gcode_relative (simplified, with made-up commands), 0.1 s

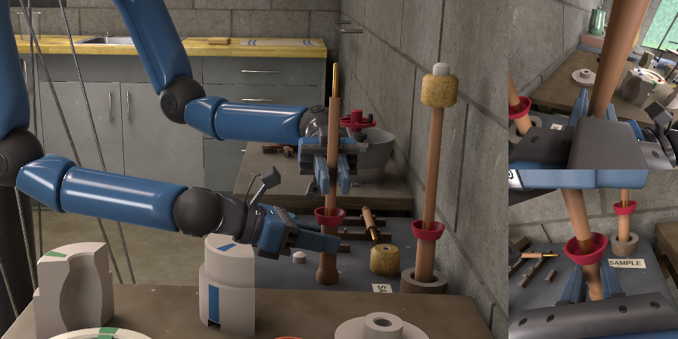R 615 -56 832, 82 50 -28, 52 -85 0, 25. L 630 -95 944, 36 -92 -18, -93 -36 0, 19. Base. Camera 849 -1054 1244, -33 90 -28, 94 35 1

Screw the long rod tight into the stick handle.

T1 G91 G1 X0.0 Y0.0 Z0.0 A0.0 B0.0 C0.0 S0.1
T2 G91 G1 X0.0 Y0.0 Z0.0 A0.0 B0.0 C0.0 S0.0
